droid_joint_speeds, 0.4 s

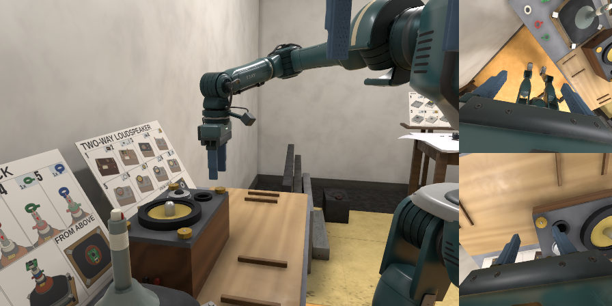R joints 48 84 -62 112 -99 79 65, 364 -411 188, 0 1 -100, 59 80 1, 65. L joints 111 34 -84 104 -69 103 -107, 401 113 444, 0 0 -100, 0 -100 0, 110. Torso joints 488. Base. Camera 630 329 417, -36 -90 -23, -93 38 -1

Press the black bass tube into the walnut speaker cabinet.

[-0.01, 0.79, -0.26, 0.30, 0.30, -0.42, -0.40, 0.27, 0.00, 0.00, 0.00, 0.00, 0.00, 0.00, 0.00, 0.00, 0.000, 0.000, 0.000, 0.000]
